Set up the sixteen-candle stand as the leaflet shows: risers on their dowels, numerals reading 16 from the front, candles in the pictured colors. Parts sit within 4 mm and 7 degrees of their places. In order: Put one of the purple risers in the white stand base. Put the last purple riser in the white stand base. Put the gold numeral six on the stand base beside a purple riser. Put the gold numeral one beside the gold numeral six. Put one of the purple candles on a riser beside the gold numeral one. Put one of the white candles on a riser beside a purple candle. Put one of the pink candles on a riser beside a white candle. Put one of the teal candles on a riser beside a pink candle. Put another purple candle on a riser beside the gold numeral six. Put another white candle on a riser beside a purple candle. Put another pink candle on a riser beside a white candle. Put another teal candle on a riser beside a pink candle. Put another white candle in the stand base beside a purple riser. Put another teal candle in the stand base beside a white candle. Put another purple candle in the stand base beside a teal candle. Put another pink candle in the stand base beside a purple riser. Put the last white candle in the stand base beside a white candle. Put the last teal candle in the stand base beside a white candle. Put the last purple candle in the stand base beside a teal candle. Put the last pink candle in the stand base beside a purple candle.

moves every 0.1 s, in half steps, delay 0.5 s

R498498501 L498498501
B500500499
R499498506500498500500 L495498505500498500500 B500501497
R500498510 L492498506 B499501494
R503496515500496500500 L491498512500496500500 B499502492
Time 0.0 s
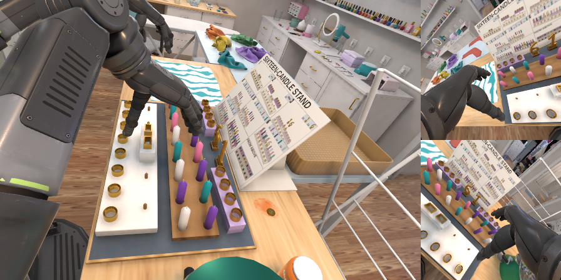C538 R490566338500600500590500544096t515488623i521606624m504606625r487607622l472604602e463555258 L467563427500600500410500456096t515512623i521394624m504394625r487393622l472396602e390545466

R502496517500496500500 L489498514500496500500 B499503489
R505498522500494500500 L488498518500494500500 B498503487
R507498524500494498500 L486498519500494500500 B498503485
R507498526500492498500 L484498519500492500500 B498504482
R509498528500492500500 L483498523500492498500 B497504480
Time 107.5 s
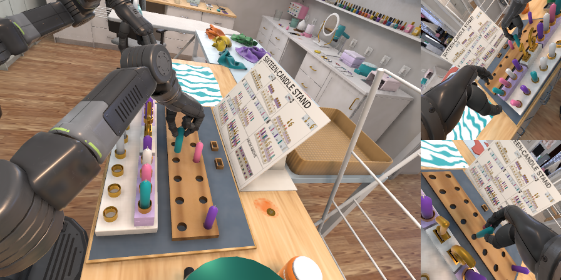C538 R499588372500600500582500558012t515533624i525560626m506561625r490540559l479540554e455560285 L457572428500600500403500526070t515496624i524411625m506411625r490460566l479461559e390563485

R416470447500502502500
R410492444r500501499
R410518446
R415538449e477514433
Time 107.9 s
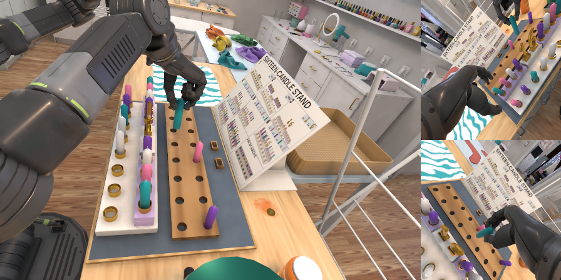C538 R495569370500600500582500558012t515533624i525560626m506561625r490541558l478541552e453552286 L458572428500600500403500526070t515496624i524411625m506411625r490460566l479461559e390563485

R432562458
R449582467
R471594481
R487590492
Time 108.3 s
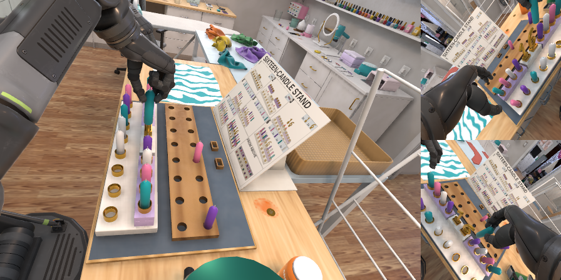C538 R475565358500600500582500557012t515533624i525560626m506561625r490542557l478542552e447549271 L457572428500600500403500526070t515496624i524411625m506411625r490460566l479461559e390563485

R494572497
R496546499
R496522499
hold
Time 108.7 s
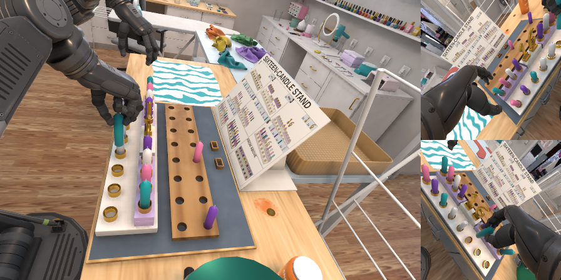C538 R465579351500600500582500557012t515533624i525560626m506561625r490542556l478542551e445554263 L457572428500600500403500526070t515496624i524411625m506411625r490460566l479461559e390563485

Rt502514496m500492497r500501499l500500499
hold
hold
R498506498503500496500
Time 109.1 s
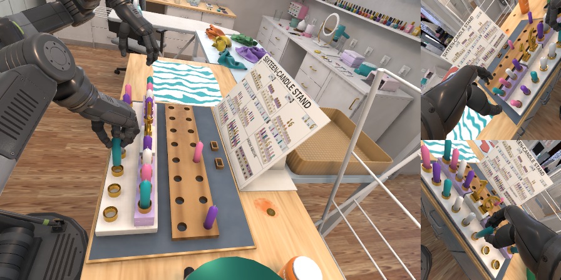C538 R464592351500600500582500557012t515533624i525560626m506561625r490542556l478542551e445562259 L458572428500600500403500526070t515496624i524411625m506411625r490460566l479461559e390563485

R497516495505500495500
R497522495
R496522497t501511497i498494499m499495498
R498522500t500504499i499498499m500498499
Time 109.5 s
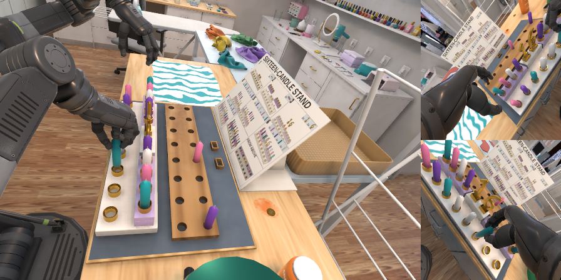C538 R464592351500600500582500557012t515533624i525560625m507560625r490543556l478542551e445562259 L458572428500600500403500526070t515496624i524411625m506411625r490460566l479461559e390563485

R498522500t500499500i500501500m500501500
Rt500499500
Rt500498500i500502500m500502500
R498496498t500498500i500503500m500503500
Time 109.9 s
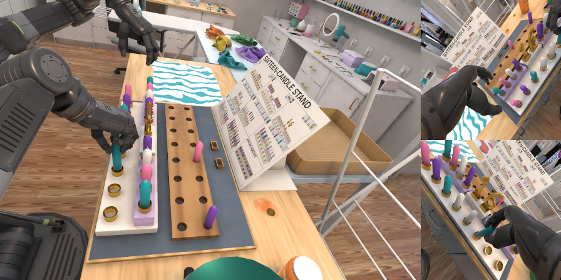C538 R464596351502600502582497557012t515533624i525560626m507560625r490543556l478542551e445564258 L458572428500600500403500526070t515496624i524411625m506411625r490460566l479461559e390563485

R498492498t500495500i500506500m500506500r500499502l500499501
R498474498t500494500i500507500m500506500e496482497
R500454498i500505500r500498506l500499504
R509432493t500498500i499502500r500499504l501499504
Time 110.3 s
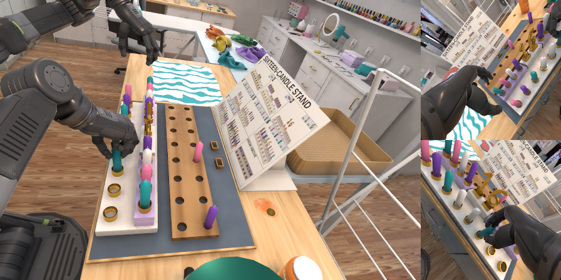C538 R464600351502600502582497557016t515531625i524561626m507562625r490543556l478542551e445567257 L458572428500600500403500526070t515496624i524411625m506411625r490460566l479461559e390563485

R524416488500504500500l501499506
R549424476500508500500r500500502
R571444463500512500500l501499504
R587476456500516502500r500500502l500500502
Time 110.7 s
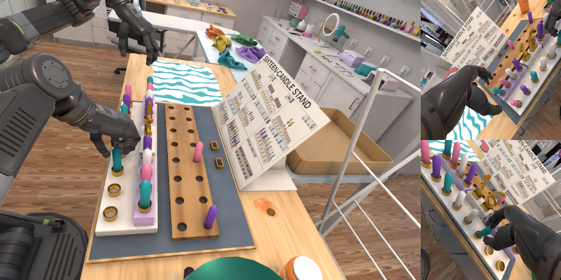C538 R464596350502600502582497557027t515526625i524568626m507568625r490542557l478541552e445565257 L458572428500600500403500526070t515496624i524411625m506411625r490460566l479461559e390563485

R593496453498516502500r500500502 L498498498
R593512453498516500500r500500502
R593514453500516498500r500500502
R591516452500518500500l501500500
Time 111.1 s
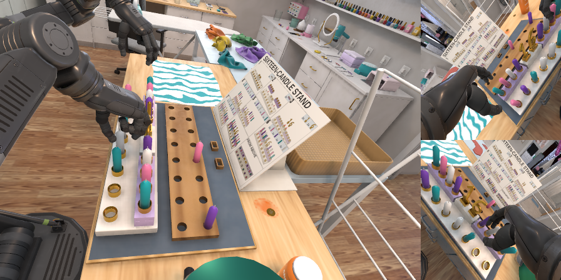C538 R472582347502600502584498554029t515525625i523569626m507569625r490541562l478539558e444559258 L457572428500600500403500526070t515496624i524411625m506411625r490460566l479461559e390563485

R591516452498518500500e507502509
R593516455498516500500
R590518456498516498500
R580536461498514498500
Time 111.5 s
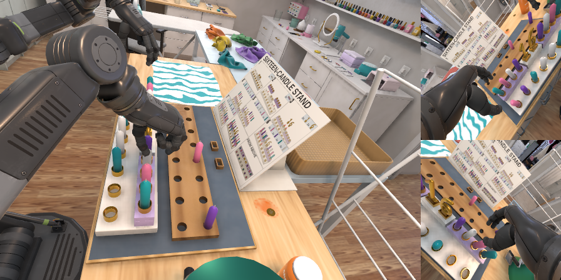C538 R494582337501600501590499543029t515525625i523569626m507569625r490541565l478539559e444562257 L458572428500600500403500526070t515496624i524411625m506411625r490460566l479461559e390563485

R564552468500512498500
R538552480
R515544492
R502522498
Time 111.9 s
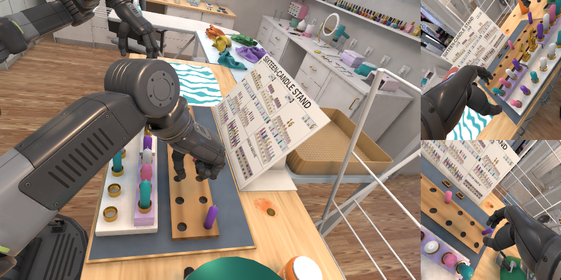C538 R511585328500600500594500533029t515525625i523569626m507569625r490541565l479539559e445562258 L457572427500600500403500526070t515496624i524411625m506411625r490460566l479461559e390563485

hold
R496498499
hold
hold
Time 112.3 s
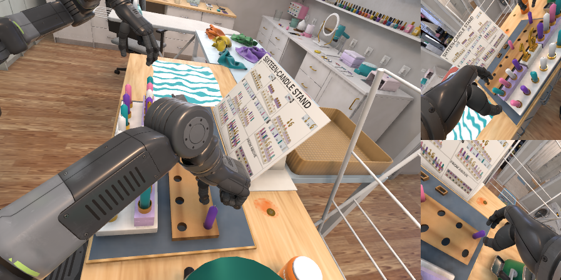C538 R523595323500600500596500527029t515525625i523569626m507569625r490541565l479539559e447567260 L458572427500600500403500526070t515496624i524411625m506411625r490460566l479461559e390563485

R498516500t500507500i500493500m500494500
R498534500500502502500t500512500i500488500m500489500
R498544500t501504499i500497499m500498499
R498536500t501509497i500495498m499496498r500500499l500500499
